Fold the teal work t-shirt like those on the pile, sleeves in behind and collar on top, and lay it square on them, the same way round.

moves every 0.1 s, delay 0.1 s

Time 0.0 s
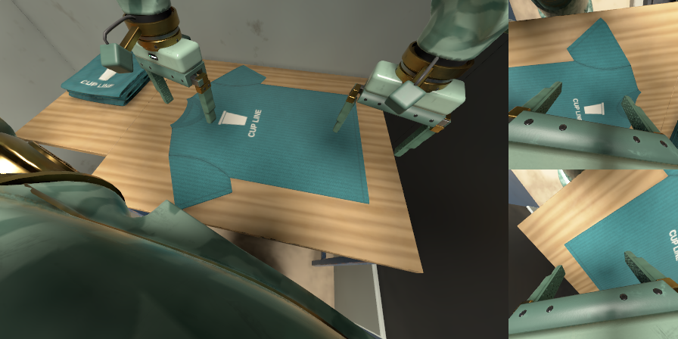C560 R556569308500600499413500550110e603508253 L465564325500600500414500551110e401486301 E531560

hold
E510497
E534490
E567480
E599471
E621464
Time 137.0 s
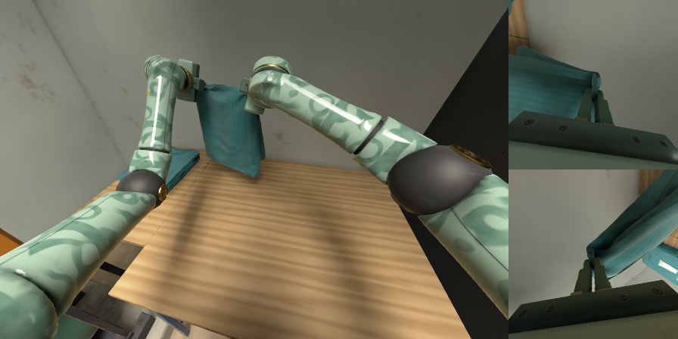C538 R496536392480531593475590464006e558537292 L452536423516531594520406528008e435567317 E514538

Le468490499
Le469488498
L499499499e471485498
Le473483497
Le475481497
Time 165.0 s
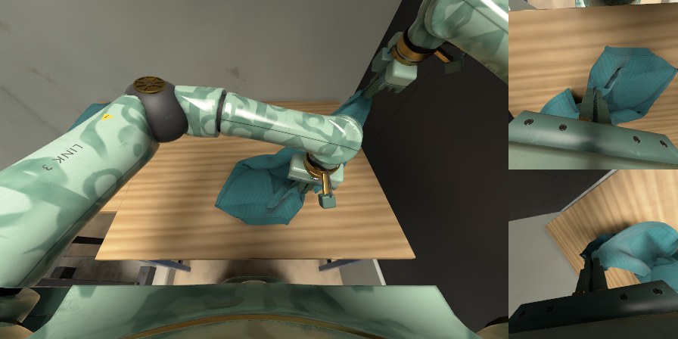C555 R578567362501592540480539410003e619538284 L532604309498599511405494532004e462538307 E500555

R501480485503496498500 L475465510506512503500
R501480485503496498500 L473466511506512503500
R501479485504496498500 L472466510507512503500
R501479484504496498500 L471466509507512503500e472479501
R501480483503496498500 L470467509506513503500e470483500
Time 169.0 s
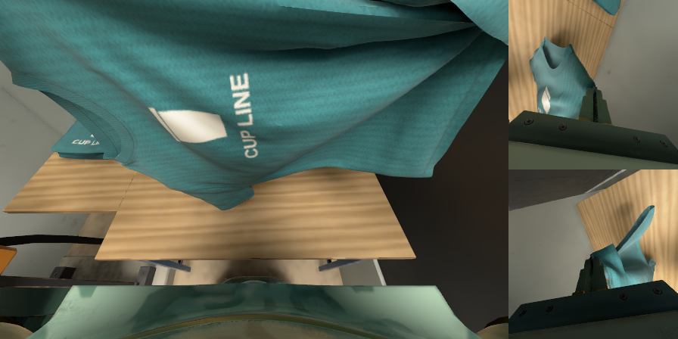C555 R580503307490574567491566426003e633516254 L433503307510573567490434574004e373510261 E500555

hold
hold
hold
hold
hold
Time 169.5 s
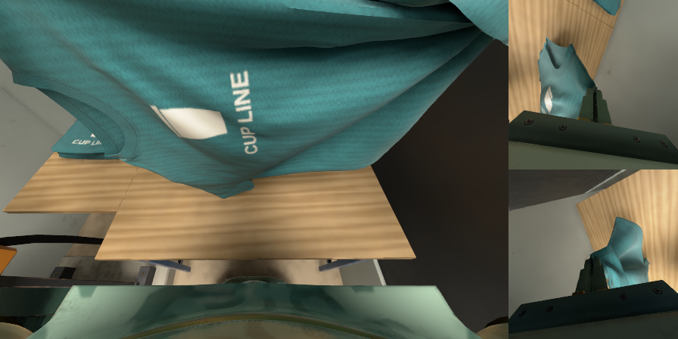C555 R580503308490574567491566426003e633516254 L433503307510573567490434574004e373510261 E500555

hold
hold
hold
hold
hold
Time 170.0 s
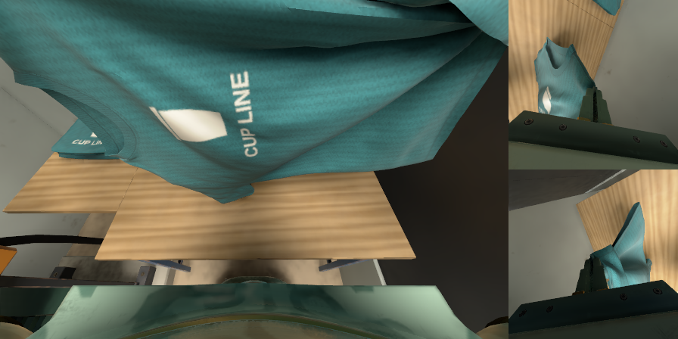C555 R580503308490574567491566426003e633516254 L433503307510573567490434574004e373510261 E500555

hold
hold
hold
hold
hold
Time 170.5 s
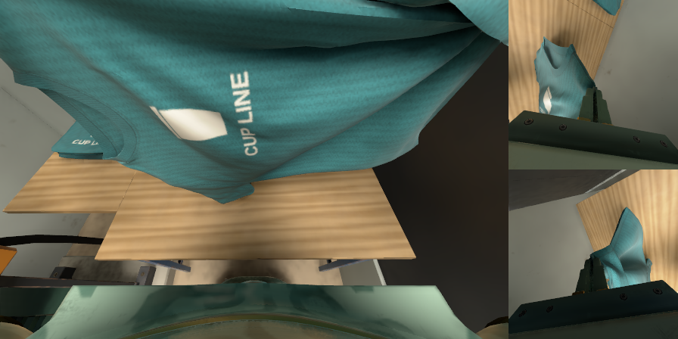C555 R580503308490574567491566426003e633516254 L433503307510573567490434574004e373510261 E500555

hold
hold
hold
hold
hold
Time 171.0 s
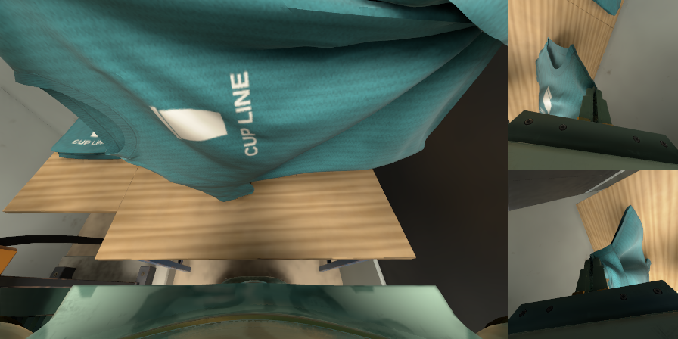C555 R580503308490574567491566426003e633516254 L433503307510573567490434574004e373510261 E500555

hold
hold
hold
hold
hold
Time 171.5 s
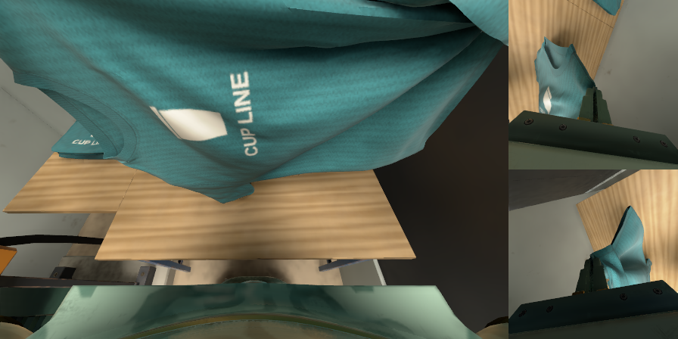C555 R580503308490574567491566426003e633516254 L433503307510573567490434574004e373510261 E500555

hold
hold
hold
hold
hold
hold
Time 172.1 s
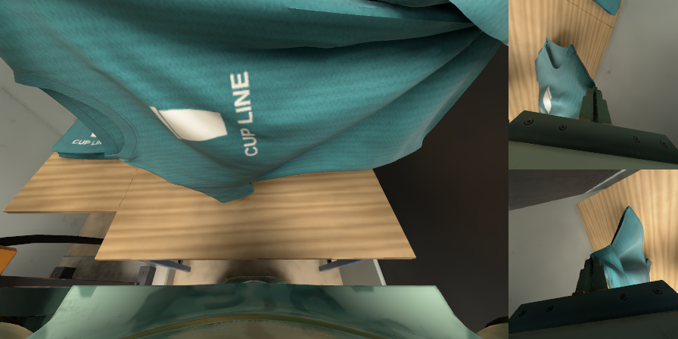C555 R580503308490574567491566426003e633516254 L433503307510573567490434574004e373510261 E500555

hold
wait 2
R503500499 L497500499
R507501499 L494501499
R509501499 L492501499500500501500
R508502500500500498500 L492502500500500502500
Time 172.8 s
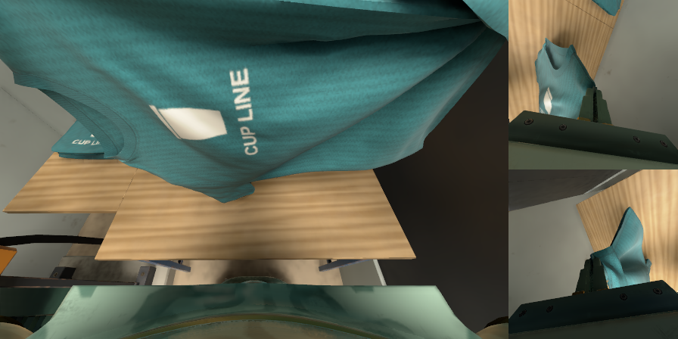C555 R582504307490574567491566426003e634517253 L432504307510573567491434574004e372511260 E500555

R505510501500500497500 L495511501500500503500
R502521503501500496500 L498521503500500504500
R501530507501500496500 L499529507500500504500
R501534510500500497500 L500534510500500503500
R500501500500500500500 L501489496500500499500
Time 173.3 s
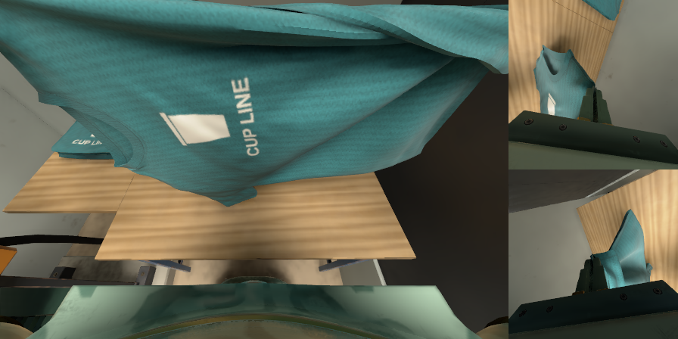C555 R584509308492574567494567426003e635520251 L430514310506574567495433574004e370518260 E500555

R500501500 L500473491
hold
hold
hold
hold
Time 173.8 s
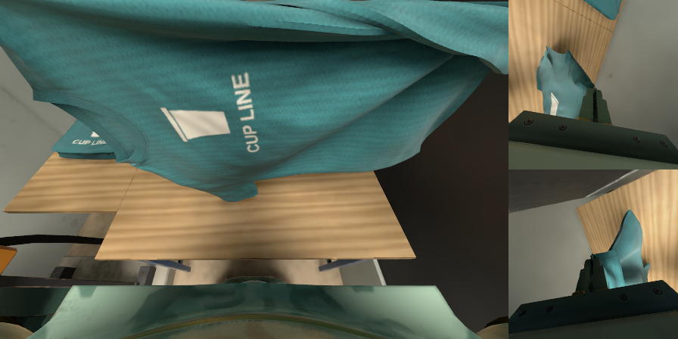C555 R584510308492574567494567426003e635520251 L430510308507574567493433574004e371514260 E500555

hold
hold
hold
hold
hold
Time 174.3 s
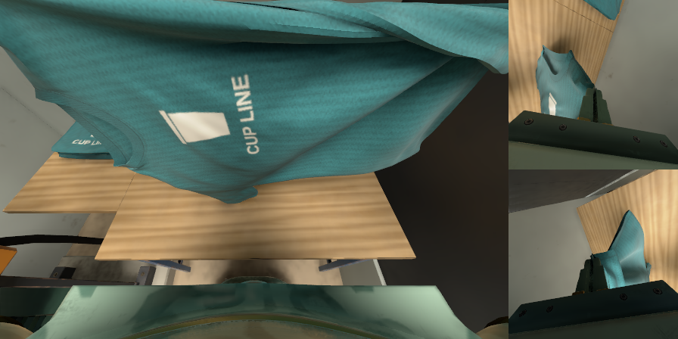C555 R584510308492574567494567426003e635520251 L430510308507574567493433574004e371514260 E500555

hold
hold
hold
hold
hold
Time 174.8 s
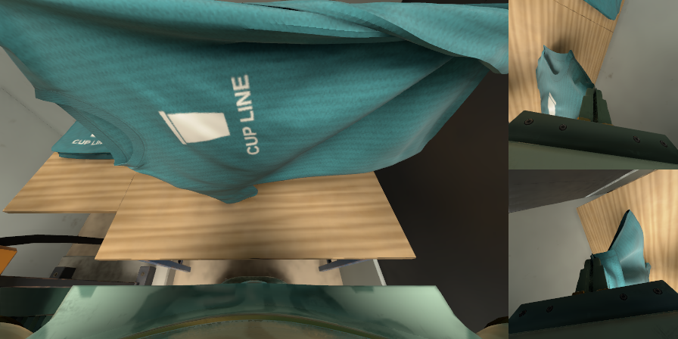C555 R584510308492574567494567426003e635520251 L430510308507574567493433574004e371514260 E500555

hold
hold
hold
hold
hold
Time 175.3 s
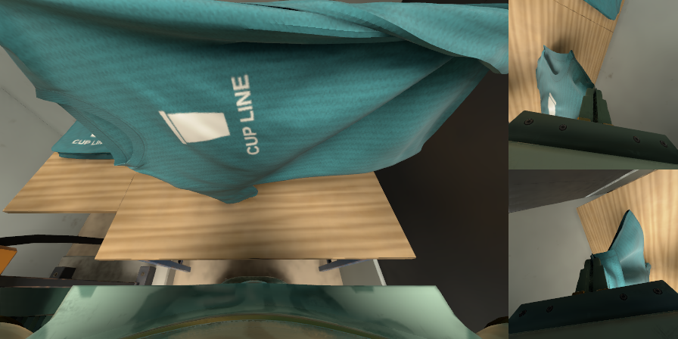C555 R584510308492574567494567426003e635520251 L430510308507574567493433574004e371514260 E500555

hold
hold
hold
hold
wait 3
R501500500499500498500 L500500500500500502500
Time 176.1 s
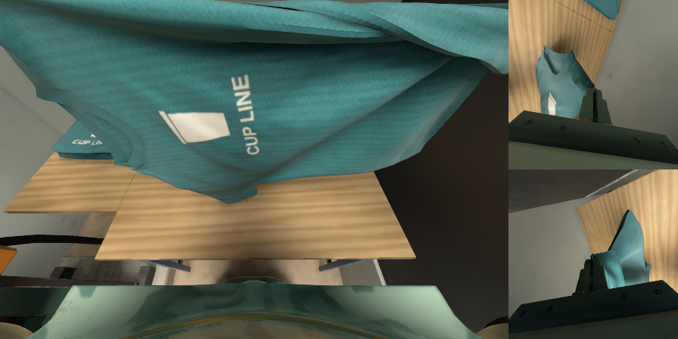C555 R584510308492574567494567426003e635520251 L430510308507574567493433574004e371514260 E500555

R501500500498500496500 L500500501499500504500
R501501501498500493500 L499501502497500507500
R501503503497500491500 L498503503496500509500e505487500
R501506504495501489500e496488505 L499506504496500511500
R501510505495501488500e495486503 L499509505496499512500e507485501
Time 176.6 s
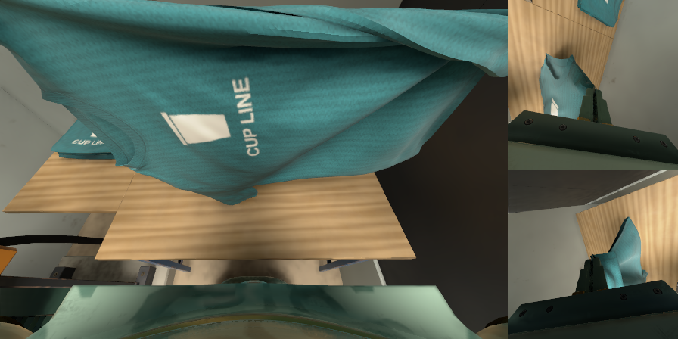C555 R584512310503578562503562422003e633516254 L430511310497578563503438578004e373509261 E500555

R501519506495501488500e497491502 L499519506495499512500e506488500
R500528507494501488500e498496503 L500528507494499512500e504492502
R500533509494501489500e498500506 L500533509495499511500e504496506
R500534511495501491500 L500534511496499509500e505502511
R500534514496501492500 L500535514496499508500e505506515
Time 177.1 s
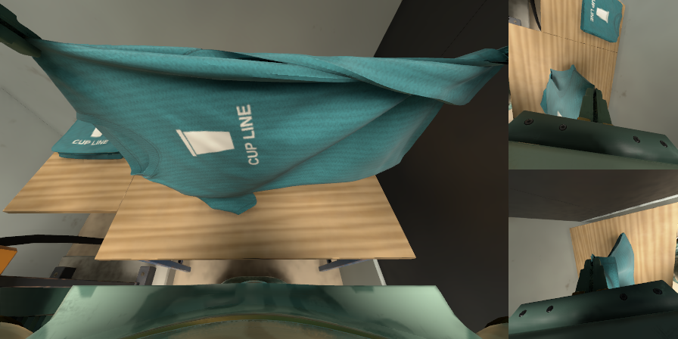C555 R584527314520582554513552416003e632514257 L430526315479581555513447584004e376506264 E500555

R500534516496501492500 L499535516496499508500e507509519
R501533519497500495500 L500533518497500505500e505513518
R501531520499500498500 L500531520498500502500
R501528522500500500500 L499529522
R500527525500500501500 L499527525500500499500
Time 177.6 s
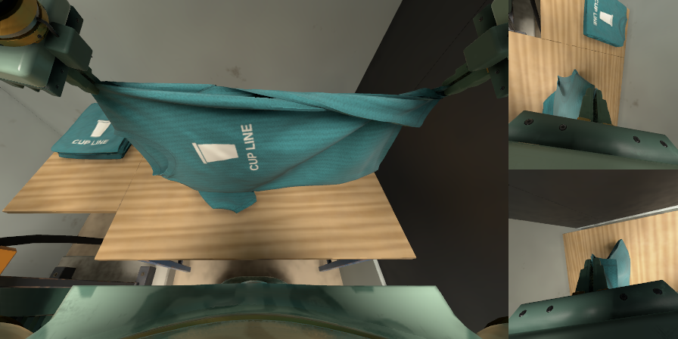C555 R584544325527582550516547413003e630521265 L430544325473582550516453587004e378513273 E500555

R500526527500500502500 L500526527500500498500
R501525528 L500526528501500498500
R501525529501499502500 L499526528501500498500
R501525529501500503500 L499526528501500497500e503528511
R501526528502500503500 L500526528502500497500e504529511
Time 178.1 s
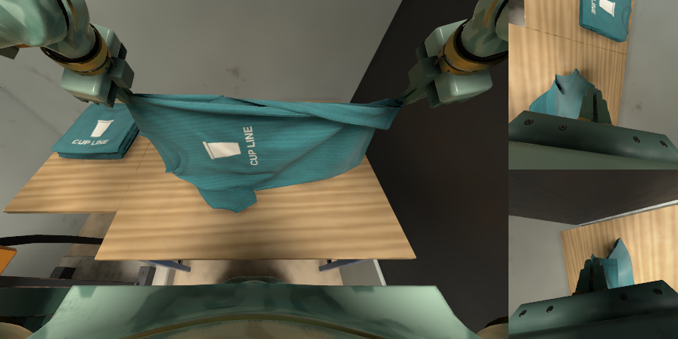C555 R584559340524584549513547413003e628529272 L430558341476583550514452587004e380526280 E500555

R500526527503499503500 L499527528503500497500e502526507
R501526527504499503500 L499527527504501496500
R501526527505499504500 L500526526505501495500
R501526527506499505500 L499527526505501495500
R501526526506499505500 L499527526506501495500
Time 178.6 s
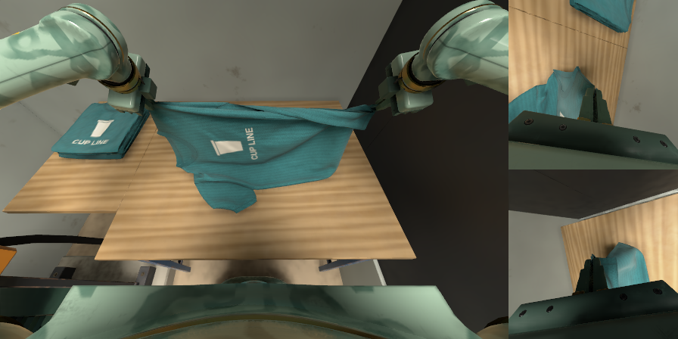C555 R584572354518582554511553416003e627536275 L430572354482582554511447584004e381536283 E500555

R502527526506499505500 L499527526506501495500
R502527526506499505500 L499527526506501495500
R501527526506499505500 L499527526506501495500
R501526526506499504500 L499527526506501496500
R501526526506499504500 L499527526506501496500
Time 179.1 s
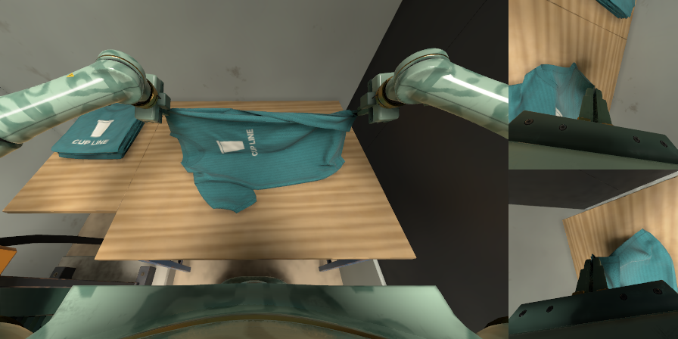C555 R584587368509578561507561421003e625544277 L430587369490578562507439579004e383547284 E500555

R501526526506499504500 L499527526506501496500
R502526527506500503500 L499526527505500497500
R502526528506500503500 L498526527505500497500
R502526528506500503500 L499527527506500497500
R501526526506500502500 L499527526506500497500
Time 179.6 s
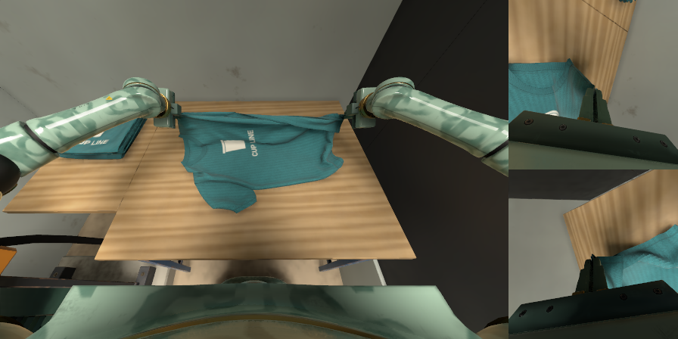C555 R584604385503572569503569428003e617555284 L430604385496572569503431572004e390558288 E500555

R501527524505500502500 L499527524506500497500
R501528522505500503500 L499528522505500497500
R502530519505500502500 L499530519505500498500
R502531516505500501500 L499530516505500499500
R502529513 L499529512
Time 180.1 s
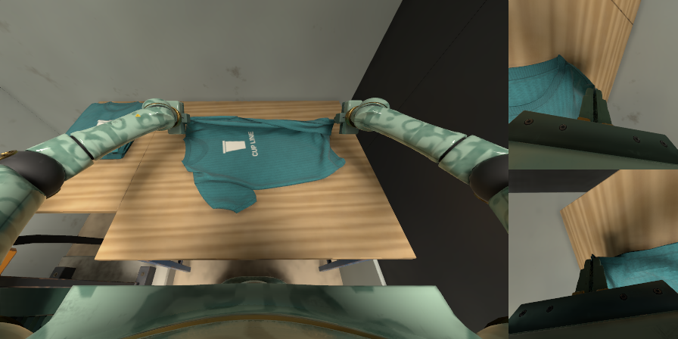C555 R584619396500567574501574433003e609562288 L430619396500567574501426567004e398565291 E500555

R501526510503501500500 L498527509503500500500
R501521506 L498521506
R502514503 L499514503
R502507501501500500500 L499507501
hold
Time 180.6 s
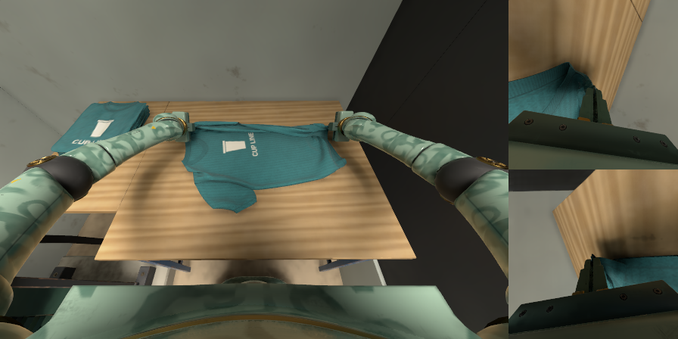C555 R584630400500565576500576435003e601569292 L430630400500565576501424565004e406571293 E500555

hold
hold
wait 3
R500498499 L499498499
R500493497 L498493497
R501487494499500500500 L496487495
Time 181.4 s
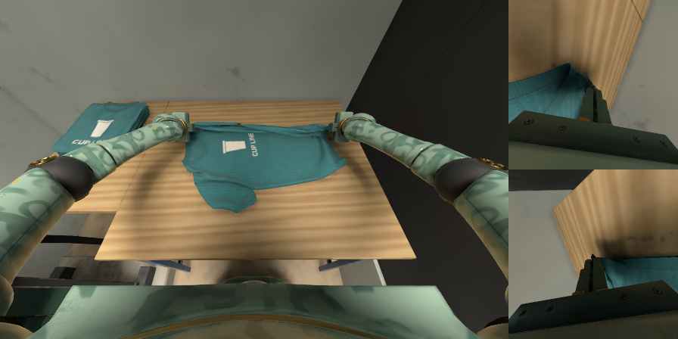C555 R584629399500564576501576436003e602569291 L430629399500565576501424565004e405571293 E500555

R501478490498500500500 L494478491499500500500e481487495
R501471486498500500500 L493471486498500500500
R501466482498500500500 L492466482497499500500
R500462480497500500500 L492462480496499500500
R501461478496501499500 L494462478496500500500
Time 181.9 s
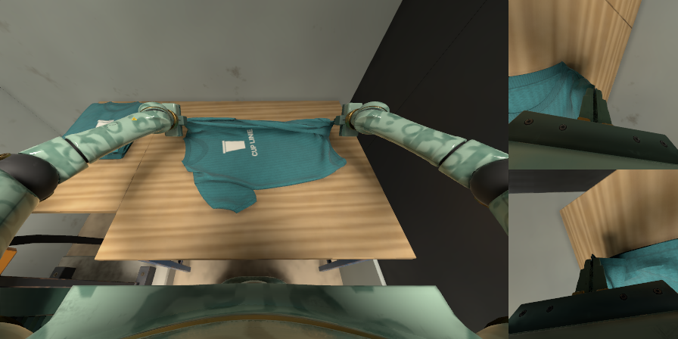C555 R584614392500568574500574432003e613561286 L427614392499568574500426568004e393563288 E500555

R501462477496501498500 L496462477496500501500
R501463475496500497500 L497463475496499503500
R502464473496500496500 L498464474496499505500
R502464472496501495500 L498464472496499505500
R501465471495501494500e511479492 L498464471496499505500
